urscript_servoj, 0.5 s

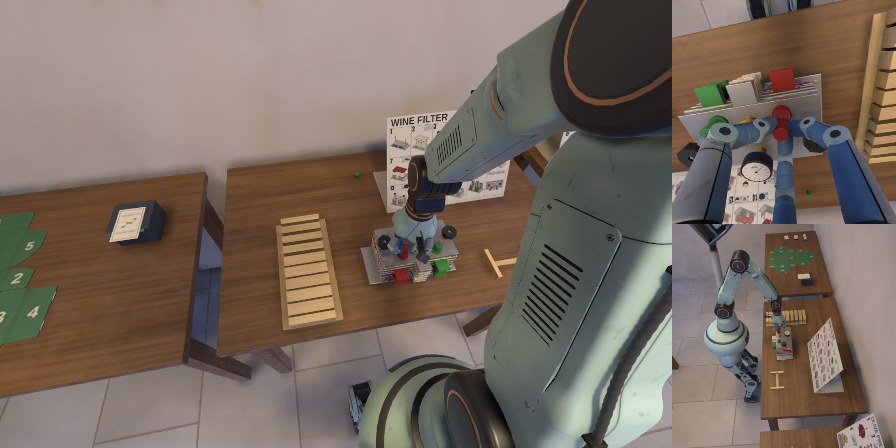R joints 5 16 133 1 26 -55, 340 -29 152, 0 0 -100, 64 77 0, 8, tips 0 -16 145, 8 6 143, -7 6 143. Torso joints 314. Base. Head -10 56. Camera 38 197 754, 55 -10 -83, -17 -98 0
servoj([0.0811, 0.2818, 2.3294, 0.0110, 0.4491, -0.9672])
rq_move(241)
set_thumb([0.000, -0.016, 0.145])
set_index([0.008, 0.006, 0.143])
set_middle([-0.007, 0.006, 0.143])
set_torso([0.314])
set_base([0.000, 0.000, 0.0000])
set_head([-0.1752, 0.9791])

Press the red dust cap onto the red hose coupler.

servoj([0.0782, 0.2734, 2.3339, 0.0109, 0.4512, -0.9641])
rq_move(255)
set_thumb([0.000, 0.003, 0.135])
set_index([-0.010, -0.005, 0.131])
set_middle([0.012, -0.007, 0.130])
set_base([0.000, 0.000, 0.0001])
